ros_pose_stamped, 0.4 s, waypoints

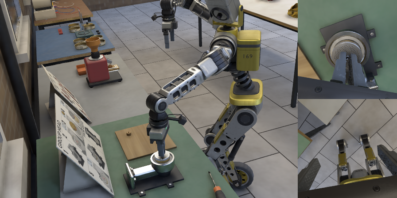R 341 9 1131, 0 0 -100, 0 -100 0, 110. L 213 734 950, 0 0 -100, -2 100 0, 7. Base. Camera -104 1718 1709, 29 -84 -46, -95 -28 -10
right_pose: {position: {x: 0.3415, y: 0.0091, z: 1.1309}, orientation: {x: -1.000, y: 0.000, z: 0.000, w: 0.000}}
right_gripper: {position: 0.1100}
left_pose: {position: {x: 0.2129, y: 0.7340, z: 0.9497}, orientation: {x: 0.012, y: -1.000, z: 0.000, w: 0.001}}
left_gripper: {position: 0.0075}
base: {forward: 0.0000, left: 0.0000, turn_left: 0.000}

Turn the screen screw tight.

right_pose: {position: {x: 0.3415, y: 0.0090, z: 1.1309}, orientation: {x: -1.000, y: 0.000, z: 0.000, w: 0.000}}
left_pose: {position: {x: 0.2129, y: 0.7340, z: 0.9496}, orientation: {x: -0.407, y: -0.913, z: 0.000, w: 0.001}}
left_gripper: {position: 0.0003}
